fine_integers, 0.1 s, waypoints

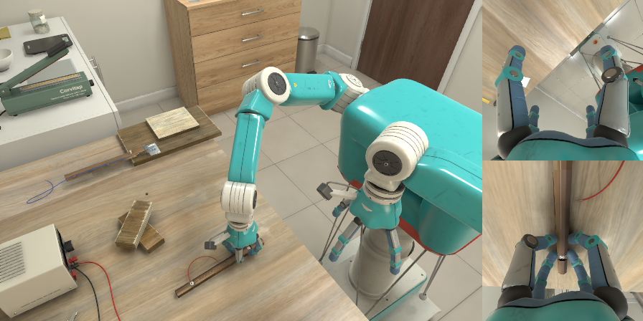R 548 -79 16, -4 -1 -100, -64 -77 3, 26, tips 0 -20 124, 20 0 124, 0 19 124, -20 0 123. L 419 149 255, 0 1 -100, 0 -100 -1, 126, tips 0 73 123, 73 0 123, 0 -73 123, -73 0 123. Camera 805 364 797, -37 -64 -67, -86 51 -1
54833,-7942,1638,29357,-10690,-496,2580,0,-2017,12367,1971,0,12400,0,1903,12375,-2003,0,12339,41866,14875,25461,-31351,-4,-46,12610,0,7273,12311,7278,0,12309,0,-7278,12309,-7280,0,12308

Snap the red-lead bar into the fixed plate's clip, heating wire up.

54827,-7950,1601,29353,-10692,-498,0,0,-154,11418,-579,0,10954,0,-376,11022,152,0,11090,41894,14833,25467,-31420,6,17,12610,0,7273,12311,7278,0,12309,0,-7278,12309,-7280,0,12308
